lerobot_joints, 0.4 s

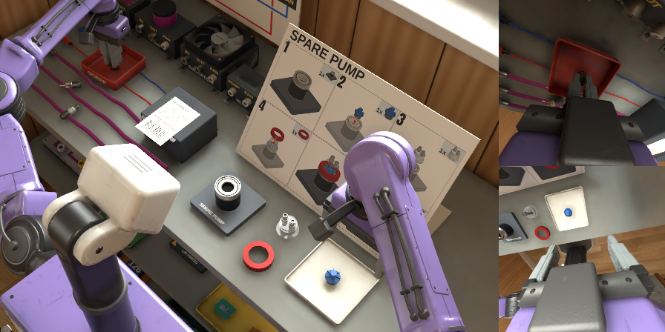R joints 151 40 66 101 1 -125 100, 395 -154 215, 0 0 -100, 0 -100 0, 94. L joints 132 69 49 61 -38 -118 44, 494 609 39, 0 0 -100, 29 -96 0, 11. Torso joints 482. Base. Camera -89 -376 1076, 44 41 -79, 70 -72 2
{"right_j1.pos": 151.5, "right_j2.pos": 39.9, "right_j3.pos": 65.8, "right_j4.pos": 101.4, "right_j5.pos": 1.2, "right_j6.pos": -125.0, "right_j7.pos": 99.5, "right_grip.pos": 100, "left_j1.pos": 131.7, "left_j2.pos": 68.9, "left_j3.pos": 49.4, "left_j4.pos": 60.8, "left_j5.pos": -37.5, "left_j6.pos": -118.3, "left_j7.pos": 44.3, "left_grip.pos": 11, "t1.pos": 482.1, "forward.pos": 0.0, "left.pos": 0.0, "turn_left.pos": 0.0}

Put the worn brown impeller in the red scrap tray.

{"right_j1.pos": 150.2, "right_j2.pos": 39.3, "right_j3.pos": 66.2, "right_j4.pos": 101.5, "right_j5.pos": -0.4, "right_j6.pos": -123.4, "right_j7.pos": 99.1, "right_grip.pos": 57, "left_j1.pos": 131.4, "left_j2.pos": 69.2, "left_j3.pos": 49.3, "left_j4.pos": 61.2, "left_j5.pos": -38.0, "left_j6.pos": -117.5, "left_j7.pos": 44.0, "left_grip.pos": 34, "t1.pos": 482.1, "forward.pos": 0.0, "left.pos": 0.0, "turn_left.pos": 0.0}
